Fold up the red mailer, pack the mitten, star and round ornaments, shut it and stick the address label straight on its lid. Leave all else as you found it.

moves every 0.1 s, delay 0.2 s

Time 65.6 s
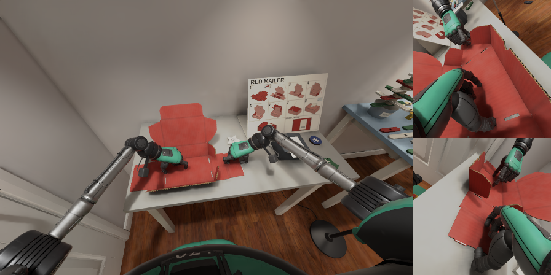C548 R534652350490600500401490495031t515514607i516577608m506544575r490540566l479539560e591584281 L466648340499600501403500477048t516497624i515411623m506457574r490460566l478461560e414595259 E492546

R492503500t501505498 Lt499492500
R492498500t501506498
R492492499499500503500t501507498 Lt499492500i501502501
R491485499499500506500 Lt499491500
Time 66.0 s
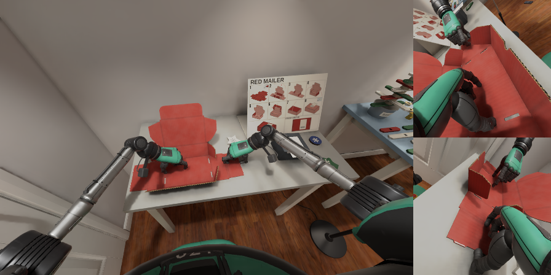C548 R533651350490600500401490494033t516513608i516577608m506544575r490540566l479539560e591584282 L466648340500600501403500477048t516497624i515411624m506457574r490460566l478461560e414595259 E492546

R489480499499500510500t500508496
R486478498499500514500t500509496
R482478498498500517500t500510495 Lt499490500
R477482497497500517500t500509495
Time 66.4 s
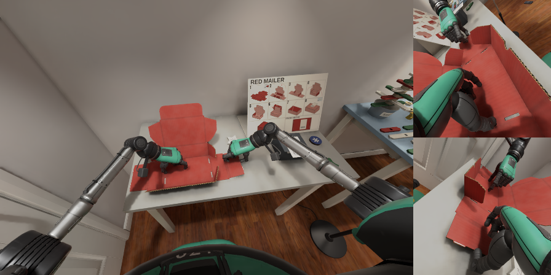C548 R532646350484599500401484495033t516513609i516577608m506544575r490540566l479539560e592584280 L466648340500600501403500477048t516497624i515410624m506457574r490460566l478461560e413595259 E492546

R473487496498499515500
R475494496498499511500 Lt499490500i500503501
R479498498498500508500t500498501 Lt499490500
R497500501499500502500t500496502
